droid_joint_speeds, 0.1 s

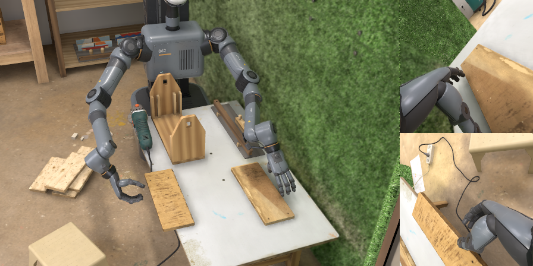R joints 44 45 -28 55 95 -65 80, 719 -279 319, 18 96 -21, 39 -27 -88, 32, tips 17 22 124, 26 71 125, 6 71 125, -15 71 121. L joints 66 28 -54 39 40 -54 31, 812 276 340, -1 20 -98, -100 -7 -1, 96, tips 17 26 116, 31 -119 115, 6 -120 117, -19 -120 113. Torso joints 89. Base. Camera 2218 -426 1711, -78 20 -59, 24 97 1

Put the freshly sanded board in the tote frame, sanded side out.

[0.10, -0.12, 0.09, -0.36, 0.20, -0.22, 0.34, 0.67, 0.000, 0.000, 0.000, 0.000, 0.000, 0.000, 0.000, 0.000, 0.000, 0.000, 0.000, 0.000, 0.00, 0.01, 0.00, 0.02, 0.00, -0.01, 0.01, 0.00, 0.000, 0.000, 0.000, 0.000, 0.000, 0.000, 0.000, 0.000, 0.000, 0.000, 0.000, 0.000, 0.000, 0.000, 0.000, 0.00]
